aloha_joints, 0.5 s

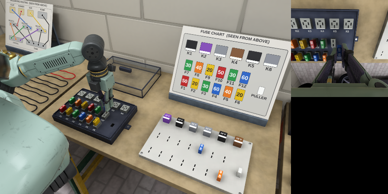R joints -77 106 62 126 59 102 -58, 550 49 98, -1 -1 -100, 2 -100 1, 11. Torso joints 584. Base. Camera 80 -411 675, 65 39 -65, 47 -88 -5
[-1.340, 1.850, 1.075, 2.200, 1.034, 1.776, -1.008, 0.09, 0.584, 0.000, 0.000, 0.000]

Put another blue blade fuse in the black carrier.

[-1.404, 1.836, 1.149, 2.221, 1.096, 1.728, -0.930, 0.00, 0.584, 0.000, 0.000, 0.000]
